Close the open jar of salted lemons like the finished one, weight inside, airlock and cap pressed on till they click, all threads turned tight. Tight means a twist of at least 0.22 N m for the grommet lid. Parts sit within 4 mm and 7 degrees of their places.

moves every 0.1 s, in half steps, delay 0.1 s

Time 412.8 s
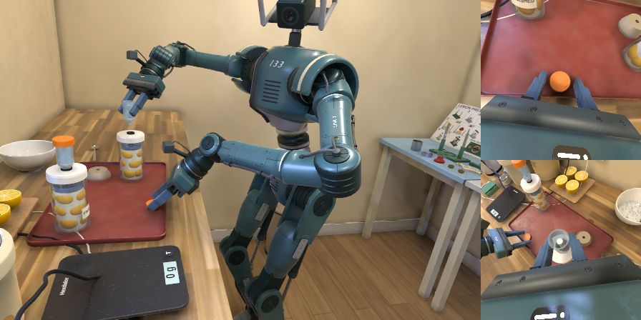C521 R424561476468568434410500543031e439523588 L451606433431572495493500600053e552558396

R504526494 L496504500
R502524500 L498502500
R500522500
R500524500502500498500
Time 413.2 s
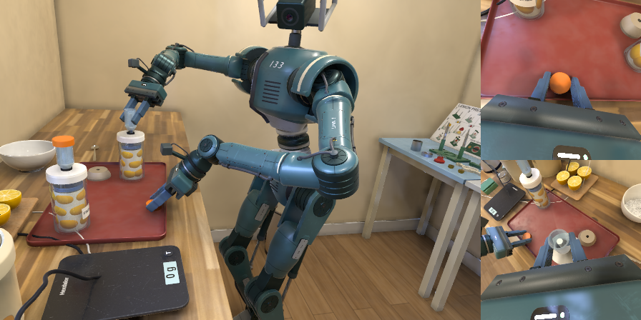C521 R424565475468568434410500543031e439525587 L451606433431572495493500600039e552559396

R500526498504500498500
R500532500506500496500
R498538500
R498542500508500494500
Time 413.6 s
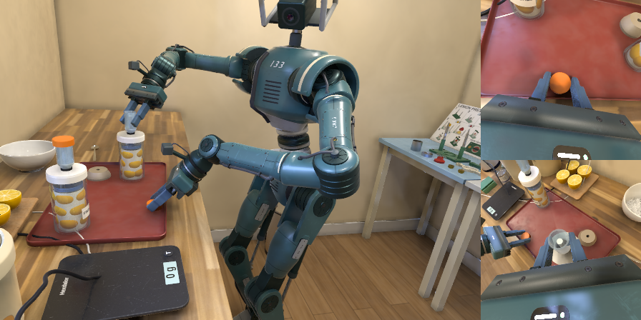C521 R424566475468568434410500543031e438526586 L451606433431572494493501600039e552559396

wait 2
L496502498
hold
L494502496
L492504496
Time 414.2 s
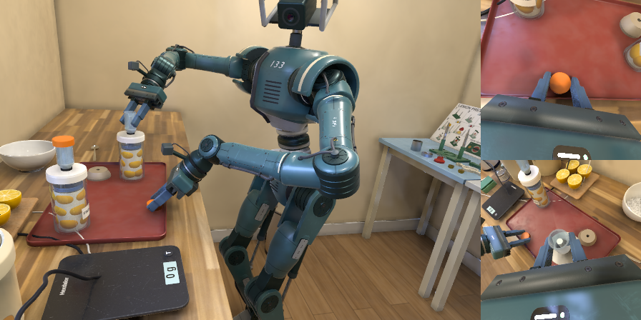C521 R424566475468568434410500543031e438526586 L451606433431572494493501600039e552559396

hold
hold
R500530500506500496500
R500520500504500498500
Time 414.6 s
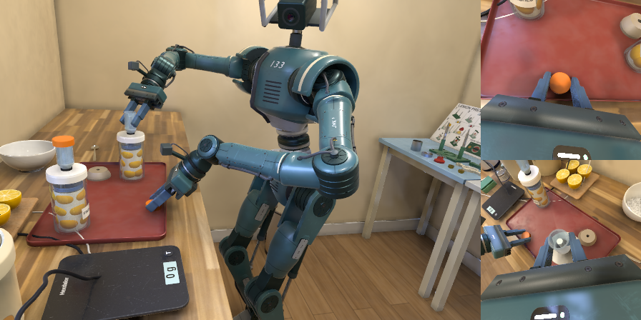C521 R424566475468568434410500543031e438526586 L451606433431572495493500600039e552559396

R500510500502500498500
R500502500500500500522
R500500500
hold
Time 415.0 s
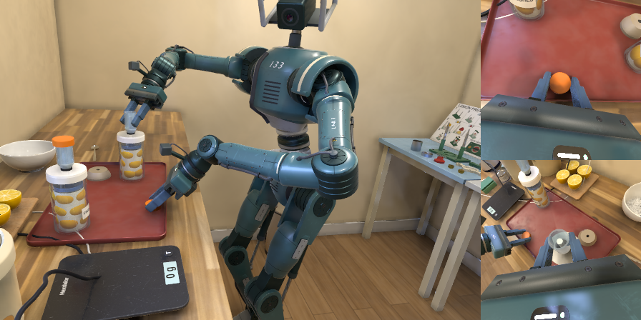C521 R425566475468568434410500543039e438526587 L450606433431572495493500600039e552559396

hold
hold
hold
R500498500 L500502500
R504490508 L500488500
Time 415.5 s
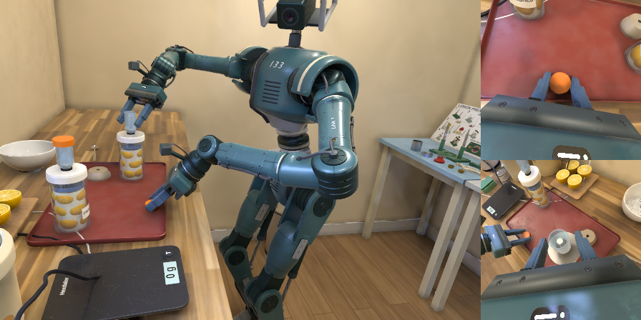C521 R425565475468568434410500543053e438526587 L450606433431572495493500600039e552559396

R508478518 L498470502
R514462530e508476530 L486438512500504500500
R516450542e514466540 L474414526500508500500
R508444558e520474556 L460400540500510500500
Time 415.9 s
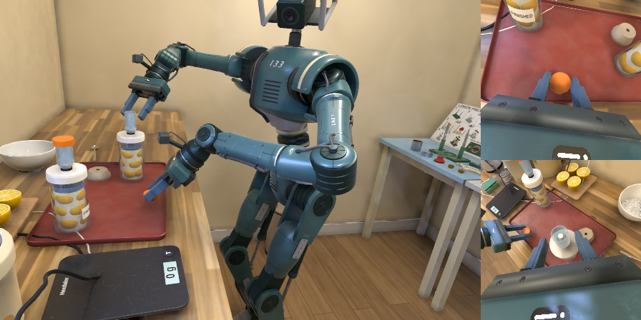C521 R427558481468568434410499543053e440521593 L448594435431572497495500600039e548555396

R496444572498500500500e530482576 L452394550500514498500
R486440582496500502500e538486584 L446390556500516498500
R484446586496500502500 L446398558500516500500
R484454576 L448402554500514502500
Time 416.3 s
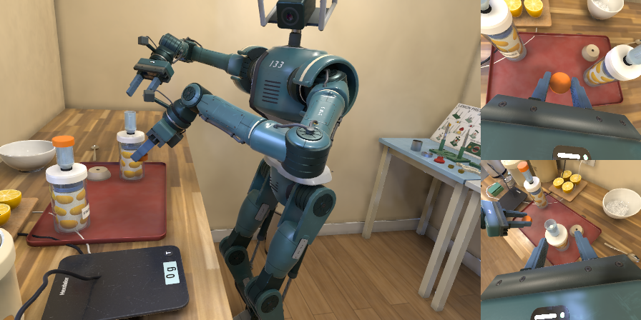C521 R425546498467566432410500543053e448519610 L437571447431573504506500600039e531548399

R486466560498500500500 L452414550498514502500
R488474542498500500500 L460428542500512502500
R492482532498500500500 L468442532500510500500
R494488520 L476454524500508500500
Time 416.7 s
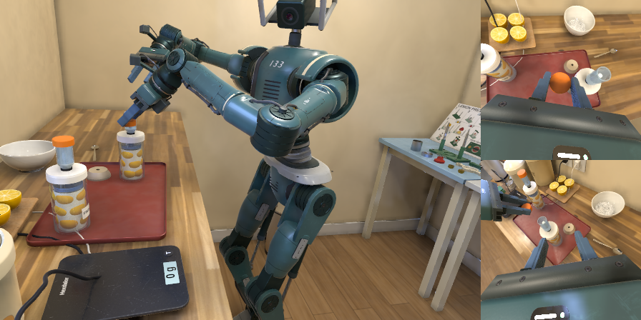C521 R423539509467564431410500543053e454520619 L427554457432572511516500599039e518541404

R498494510 L482468518
R498498504 L488480510500502502500
L494492506
R500500500 L498496502
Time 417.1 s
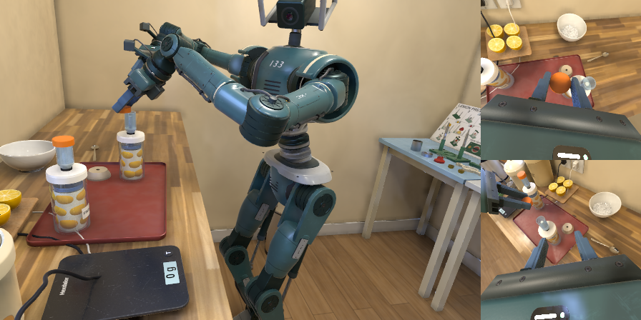C521 R422539510467565431410500543053e455520620 L425550459432572512518501598039e515538406

hold
L500500500
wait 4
L502500502
L504498502
hold
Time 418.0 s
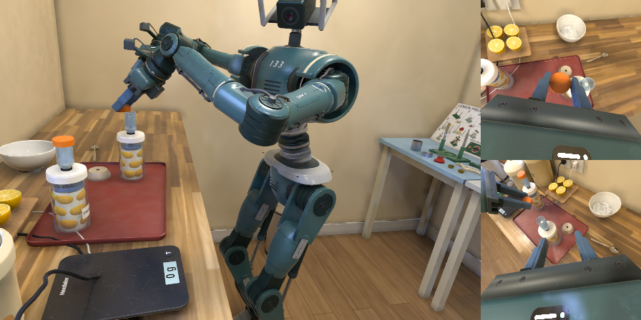C521 R422539510467565431410500543053e455520620 L425550459431572512518501598039e515538406

hold
hold
L498502516
L498502534
